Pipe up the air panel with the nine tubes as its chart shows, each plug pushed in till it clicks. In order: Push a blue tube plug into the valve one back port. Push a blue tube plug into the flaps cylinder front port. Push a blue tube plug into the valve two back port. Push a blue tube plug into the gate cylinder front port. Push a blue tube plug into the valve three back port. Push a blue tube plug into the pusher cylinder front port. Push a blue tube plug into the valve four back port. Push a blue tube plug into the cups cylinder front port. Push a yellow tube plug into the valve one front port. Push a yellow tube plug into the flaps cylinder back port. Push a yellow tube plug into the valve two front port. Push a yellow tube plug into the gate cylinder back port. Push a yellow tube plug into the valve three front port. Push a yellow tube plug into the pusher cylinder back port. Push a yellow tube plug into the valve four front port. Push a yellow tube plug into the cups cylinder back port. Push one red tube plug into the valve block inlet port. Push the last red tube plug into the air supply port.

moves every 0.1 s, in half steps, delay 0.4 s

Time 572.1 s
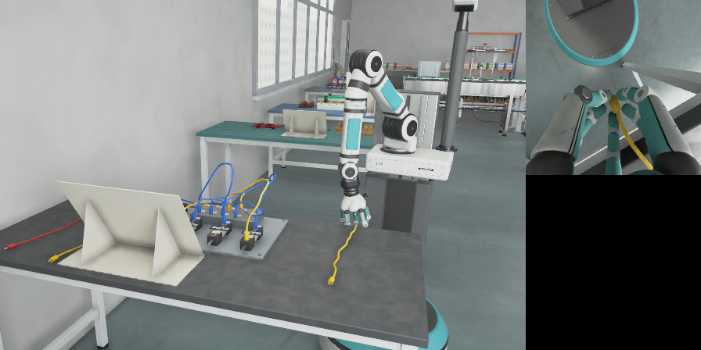C517 R597679662520598498480502402024t500481647i519494647m512517647r489516647l482495647e596517672

Ri499500499l505502499
Ri497501498m499499499r501498499l502501499
Rt500509495i485505490m491488492r509487492l513504491
Rt500519490i473509481m483478483r517477483l525508481
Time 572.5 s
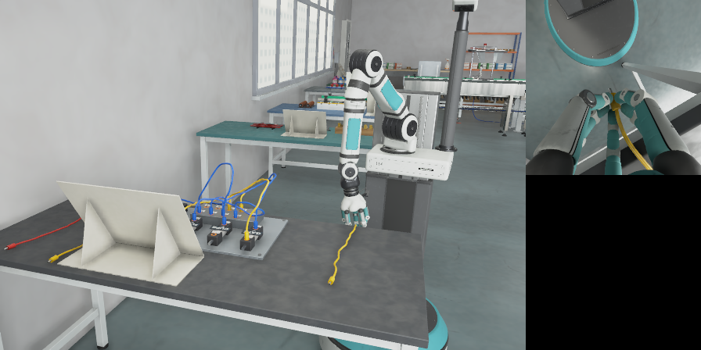C517 R597679662520598498480502402019t500485647i515495648m512516647r490514648l488496647e596517672

Rt500523485i465511472m479473475r521472474l532510472
Rt500519487i466512471
Ri467512472
hold
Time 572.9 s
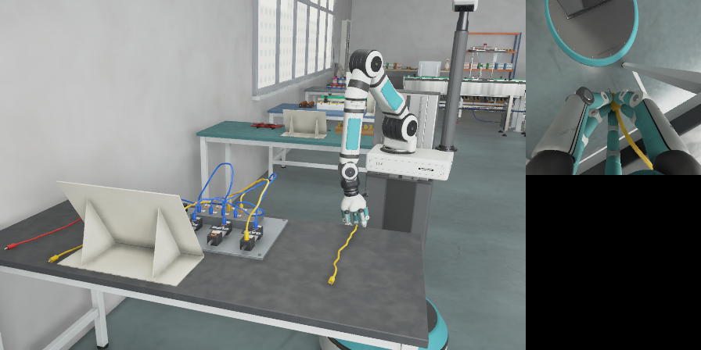C517 R597679662520598498480502402015t500487644i513495647m511514646r490512646l490497646e596517672

Rt500517488r521475475l531510474
hold
hold
hold
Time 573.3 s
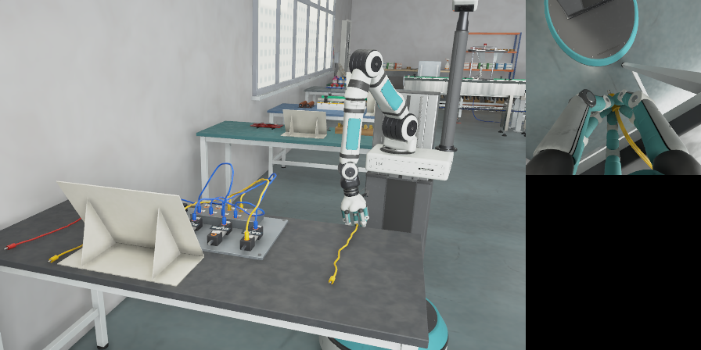C517 R597679662520598498480502402011t500490644i512495646m511513645r491510645l490497646e596517672

hold
hold
Ri467513471m479476476r521476475
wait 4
Rt500509495i482507488m488487490r512487489l517505488
Rt500499500i499500500m500499500r500499500l501500500
Ri501500500m500501500r500501500l499500500
hold
Rt500500499i500500499m500500499r500500499l500500499
Rt500499499i500500499m500500499r500500499l499500499
Rt500495500i504499499m502503499r498503499l495498499
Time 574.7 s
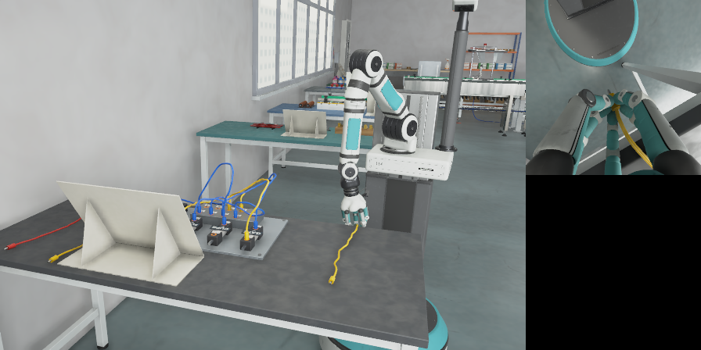C517 R597679662520598498480502402015t500488644i514495647m512514646r490512646l489497647e596517672

Rt500488502i511497499m505508500r495508500l487495500
Rt500485503i513496500m506511501r494511501l485495501
Rt500490502m504508501r496508501
Ri505499501m501503501l494498501
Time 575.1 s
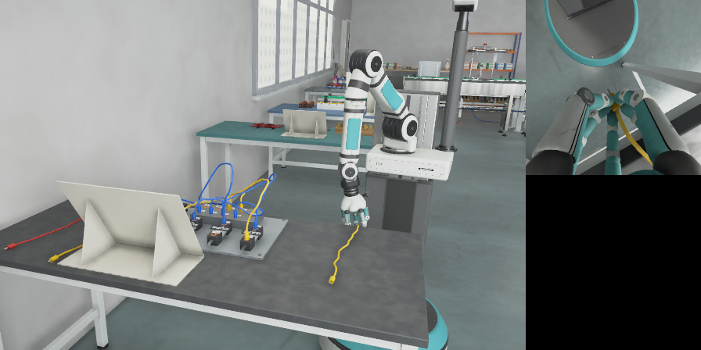C517 R597679662520598498480502402018t500486643i515495647m513515645r489513646l487496645e596517672

hold
Rt500499500m499498500
hold
Rm499499500
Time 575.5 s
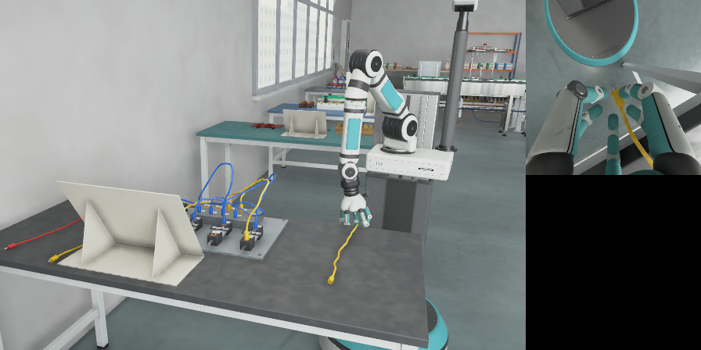C517 R597679662520598498480502402041t500473646i527491646m518525646r484522646l474492646e596517672

hold
hold
hold
hold
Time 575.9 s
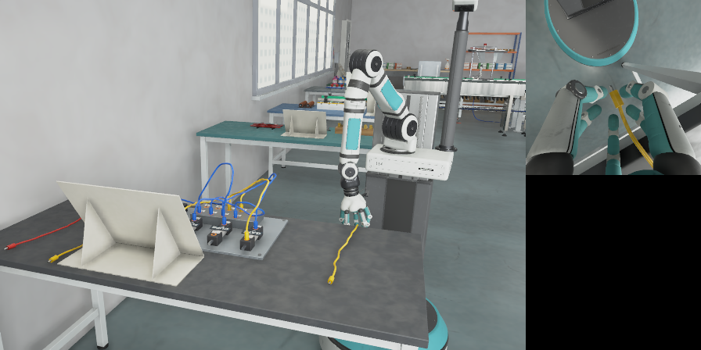C517 R597679662520598498480502402041t500472646i527491647m517523646r483523647l473491647e596517672

hold
hold
hold
hold
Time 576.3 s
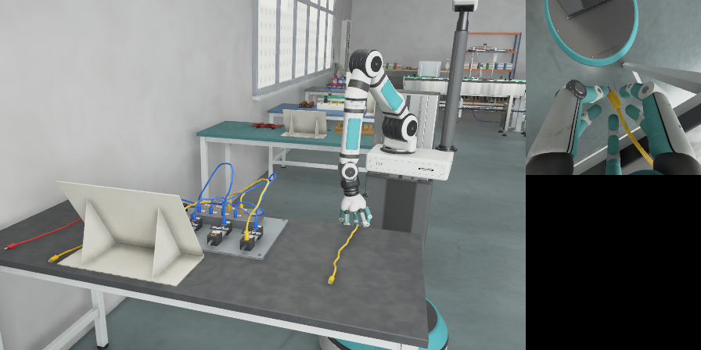C517 R597679662520598498480502402041t500472646i527491647m517523646r483523647l473491647e596517672

hold
hold
R507508500
R512516500
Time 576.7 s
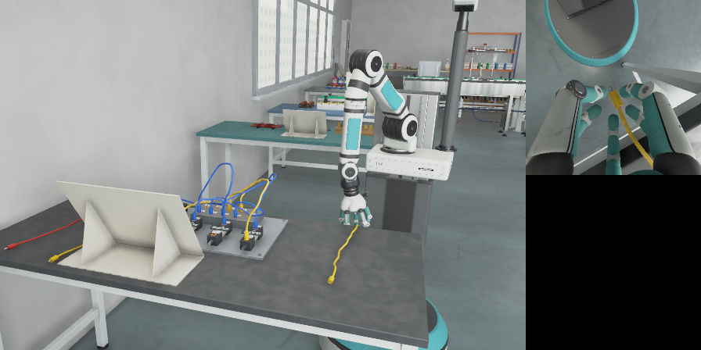C517 R597679662520598498480502402041t500472646i527491647m517523646r483523647l473491647e596517672

R509512501
hold
hold
hold
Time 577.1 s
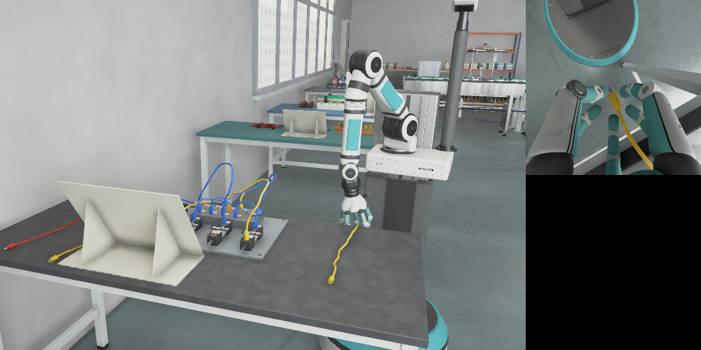C517 R598681662520598498480502402041t500472646i527491647m517523646r483523647l473491647e595519670

Rt500503500i496501500m498498500r502497500l503501500
Rt500504500i495502500m497496500r503496500l505501500
Rt500504500i495502500r503496500
Rt500504500i494502500m497496500r503496500l505502500
Rt500504500i494502499m497496500r503496500l505502500
Rt500504500i494502499m497496500r503496500l505502500
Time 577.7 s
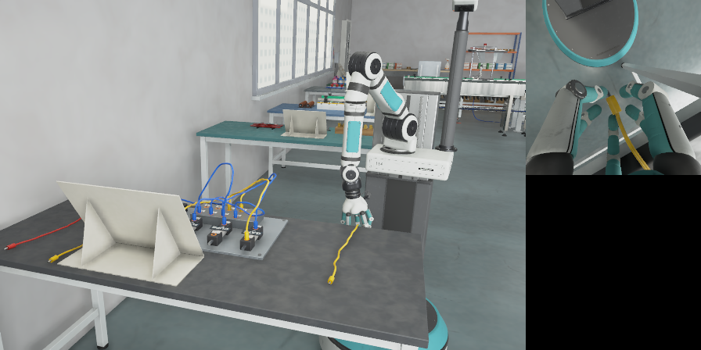C517 R599681662520598498480502402040t500472646i527491647m516523646r484523647l473491647e595519670

Rt500504500i495501500m497496500r503496500l505502500
Rt500504500i496501500m497496500r503495500l505502500
Rt500504500i495501500m497495500r503495500l505502500
Rt500504500i495502500m500499500r503495500l506502500
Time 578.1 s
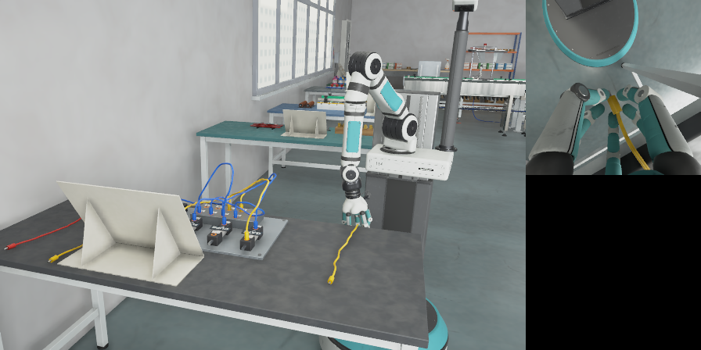C517 R599681662520598498480502402027t500478646i519494647m513518647r488517647l480494647e595519670

Rt500499500i497501500r501500499l506502500
Ri500500499l506502499
Rt500505498i491503495m494492496r507492495l508502495
Rt500516492i478507485m486481486r514480486l520506485
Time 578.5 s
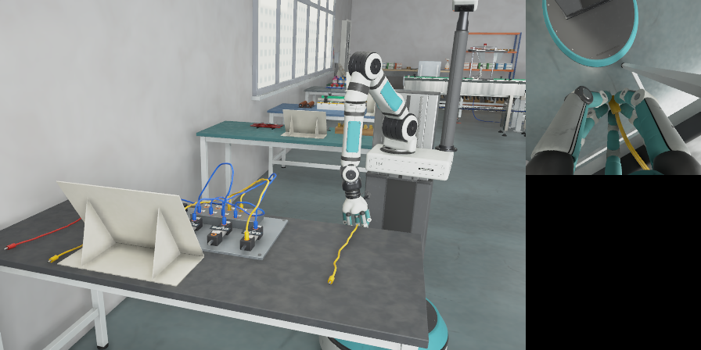C517 R599681662520598498480502402018t500482647i515495647m510514647r490513648l485496647e595519670

Rt500523486i467510475m480473476r520472476l530509475
Rt500522485i465511471m479473474r521472473l532511472
Rm480474475r521474474
Rm480475476
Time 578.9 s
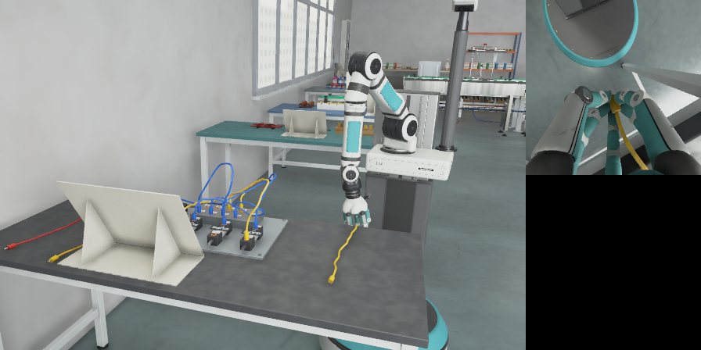C517 R599681662520598498480502402018t500482646i515495647m511514647r491513647l489497647e595519670

Rr521475475l531512473
hold
hold
hold
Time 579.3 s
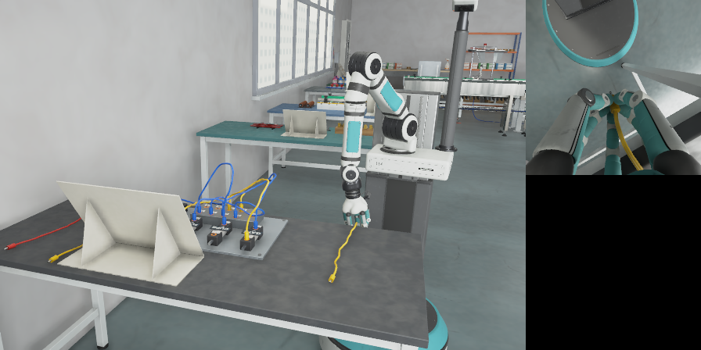C517 R599681662520598498480502402010t500487645i513496647m509511645r492509646l490496646e595519670

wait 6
R489470498
R478438494r522476474
R466408494
R461388496
R461374500497496501500
R466368503495490501500
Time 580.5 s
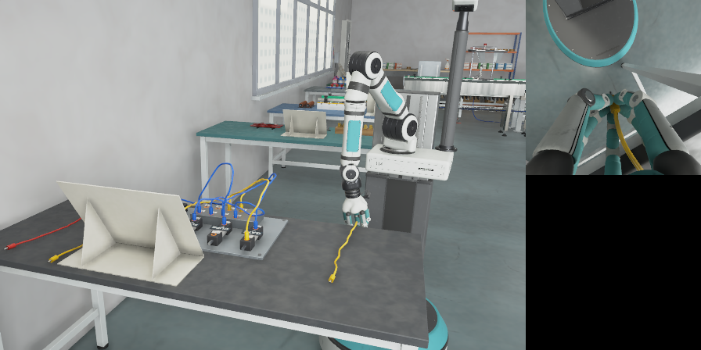C517 R597677661520598498480502402010t500487645i513496647m509511645r492509646l490496646e599514674

R475366506494484503500
R483366509493480505500
R494368515492478507500
R502368520490476506500
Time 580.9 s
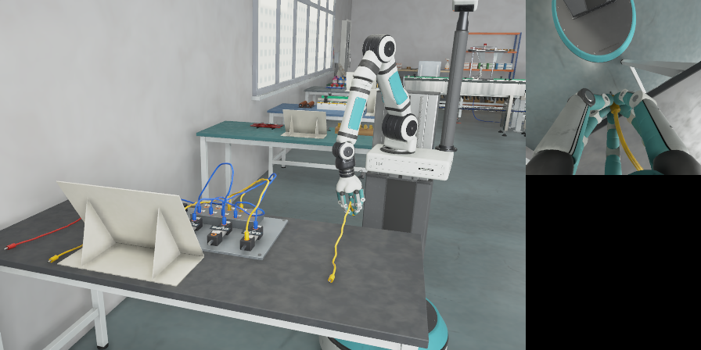C517 R590656660520598497481501402010t500487645i513496647m509511645r492509646l490496646e613502686

R490364513490476506500i465510471m480475477l531512473
R463356497490474508500
R438352483490472508500
R424350476489472510500
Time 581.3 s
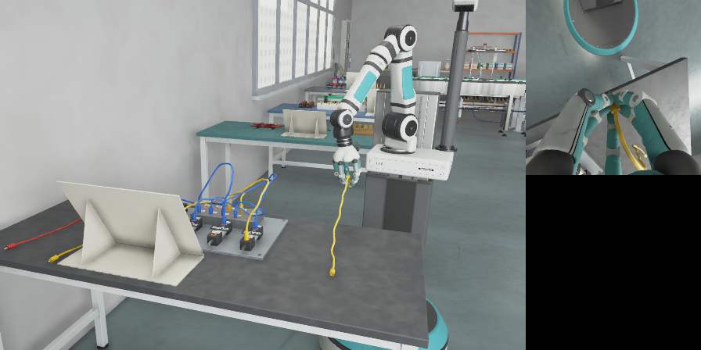C517 R586623663515599493497494400010t500487645i513496647m509511645r492509645l490496646e645493707

R417354475488476516500
R416362477487478522500
R436384483488480521500
R462414494493484512500
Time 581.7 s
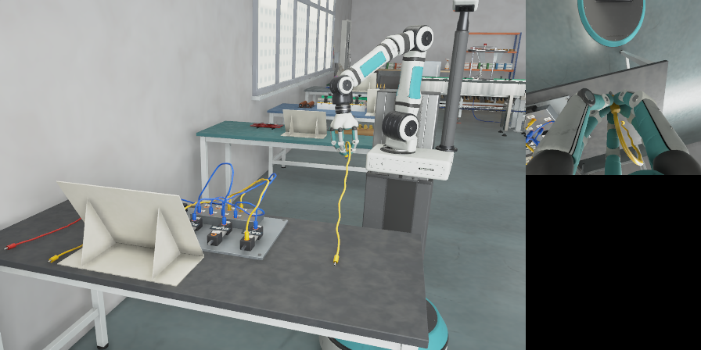C517 R577591662510599489517487402010t500487645i513496647m509511646r492509646l490496646e655494712

R483450502496490507500
R493480500
hold
Ri465510470r523476475
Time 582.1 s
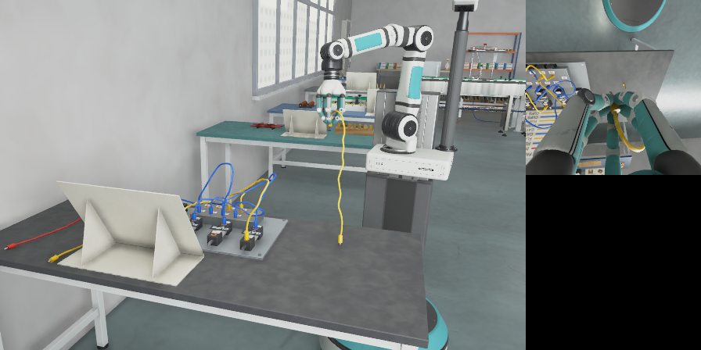C517 R562564658498598482534483407010t500487645i513496647m509511646r492509646l490496646e655494712

hold
R499500502
hold
R499500502
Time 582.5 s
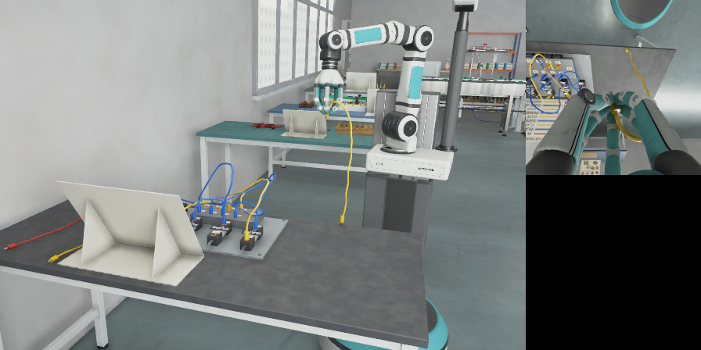C517 R560560658497598481537483409010t500487645i513495647m509511646r492509646l490496646e655494712

hold
hold
hold
hold
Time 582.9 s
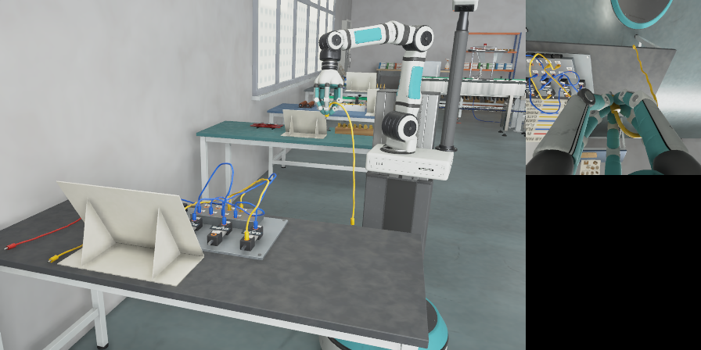C517 R560560658497598481537483409010t500487645i513495647m509511646r493509646l490496646e655494712

hold
hold
hold
hold
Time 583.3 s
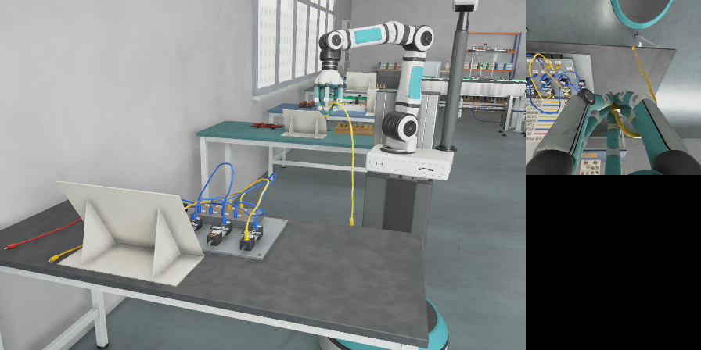C517 R560560658497598481537483409010t500487645i513495647m509511646r493509646l490496646e655494712

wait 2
B499496500
B497489500
R495500504i464511469m479476476r523476474l530512473 B495480500
B493471500
B491463499
